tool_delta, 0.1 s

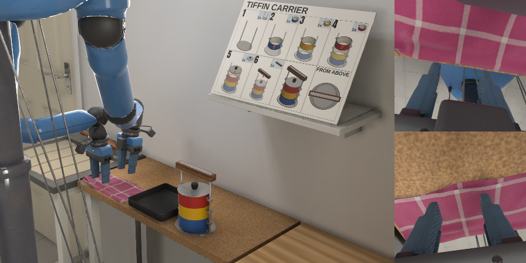R -256 819 1900, -13 98 -13, 70 -1 -71, 50. L -338 819 1820, 0 100 0, 70 0 -72, 50. Base. Camera 876, 0 34 94, 100 0 0

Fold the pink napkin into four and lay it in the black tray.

R499498530500498500500 L501498530500500500500 B500500500
